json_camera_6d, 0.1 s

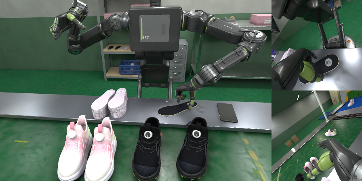R -280 -257 764, 47 71 -52, -87 29 -40, 96, tips 15 -12 123, 21 106 124, 4 106 125, -13 107 122, -28 104 102. L 245 65 922, -7 91 42, 54 38 -75, 40, tips 16 -9 125, 15 -85 125, 6 -43 74, -10 -40 66, -21 -39 59. Camera 513, -3 -89 -46
{"right": {"position": [-0.280, -0.257, 0.764], "rotation": [0.133, -0.639, -0.758, -0.871, 0.290, -0.397], "gripper": 0.096, "thumb": [0.015, -0.012, 0.123], "index": [0.021, 0.106, 0.124], "middle": [0.004, 0.106, 0.125], "ring": [-0.013, 0.107, 0.122], "little": [-0.028, 0.104, 0.102]}, "left": {"position": [0.245, 0.065, 0.922], "rotation": [0.838, -0.172, 0.518, 0.541, 0.385, -0.748], "gripper": 0.040, "thumb": [0.016, -0.009, 0.125], "index": [0.015, -0.085, 0.125], "middle": [0.006, -0.043, 0.074], "ring": [-0.010, -0.040, 0.066], "little": [-0.021, -0.039, 0.059]}}

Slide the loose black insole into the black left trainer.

{"right": {"position": [-0.280, -0.257, 0.764], "rotation": [0.134, -0.639, -0.757, -0.871, 0.289, -0.398], "gripper": 0.096, "thumb": [0.015, -0.012, 0.123], "index": [0.021, 0.106, 0.124], "middle": [0.004, 0.106, 0.125], "ring": [-0.013, 0.107, 0.122], "little": [-0.028, 0.104, 0.102]}, "left": {"position": [0.245, 0.067, 0.923], "rotation": [0.839, -0.173, 0.517, 0.540, 0.382, -0.750], "gripper": 0.041, "thumb": [0.015, -0.008, 0.124], "index": [0.015, -0.085, 0.125], "middle": [0.006, -0.043, 0.074], "ring": [-0.010, -0.040, 0.066], "little": [-0.021, -0.039, 0.059]}}
